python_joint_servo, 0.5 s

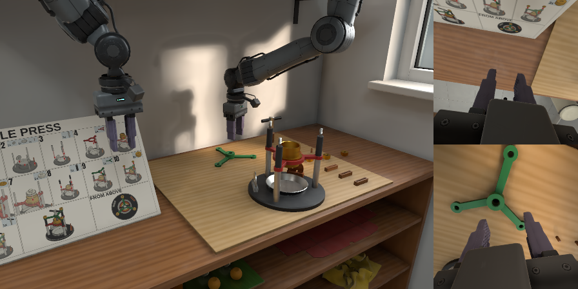R joints 1 -5 -20 68 12 -70 -19, 387 -100 102, 0 0 -100, 46 -89 0, 54. L joints -31 79 -32 123 -34 -38 102, 140 379 238, 0 0 -100, 0 -100 0, 30. Torso joints 774. Base. Camera -580 556 505, 80 -48 -36, -51 -86 -1
right.servo_j([0.023, -0.082, -0.348, 1.181, 0.208, -1.228, -0.323])
right.gripper.move(0.054)
left.servo_j([-0.537, 1.375, -0.561, 2.139, -0.597, -0.667, 1.779])
left.gripper.move(0.030)
torso.move(0.774)
base.move(0.000, 0.000, 0.000)

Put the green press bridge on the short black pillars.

right.servo_j([0.106, -0.137, -0.351, 0.960, 0.198, -1.101, -0.291])
left.servo_j([-0.537, 1.375, -0.561, 2.139, -0.597, -0.666, 1.779])
